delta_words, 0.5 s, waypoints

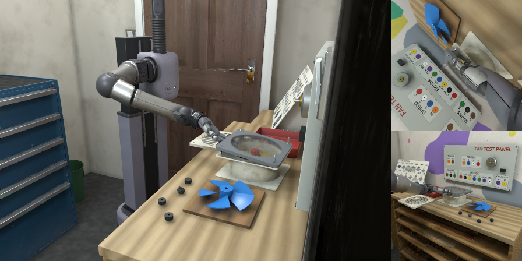R 101 307 957, 65 -54 -54, 40 84 -36, 29, tips 58 74 73, 27 112 90, 4 118 95, -18 112 91. Base. Camera 463, 0 33 94, 100 0 0

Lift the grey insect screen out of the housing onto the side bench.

R right 16 near 8 tipnear 6 ccw 1 tipright 3 close 1t500500500i500498501m500500500r500499500 B500500500
